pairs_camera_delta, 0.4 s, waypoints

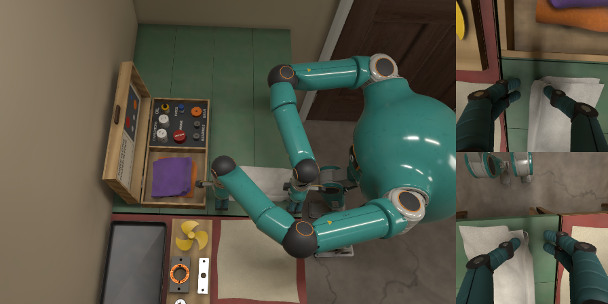R 213 162 1422, -4 46 89, -1 89 -46, 36, tips 0 -27 146, 12 26 147, -12 26 147. L -21 151 1418, -4 45 89, 2 -89 45, 36, tips 0 27 146, 12 -26 147, -12 -26 147. Base. Camera 2126, 4 -44 -90

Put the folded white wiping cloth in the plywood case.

R: position x=+0 y=-2 z=-7 grip=+3 thumb thumb_x=+0 thumb_y=-2 thumb_z=+0 index index_x=+0 index_y=+2 index_z=+0 middle middle_x=+0 middle_y=+2 middle_z=+0 | L: position x=+0 y=-2 z=-8 rotation rx=-0.1 ry=+0.0 rz=-0.1 grip=+3 thumb thumb_x=+0 thumb_y=+2 thumb_z=+0 index index_x=+0 index_y=-2 index_z=+0 middle middle_x=+0 middle_y=-2 middle_z=+0 | base forward=+0 left=+0 turn_left=+0.0
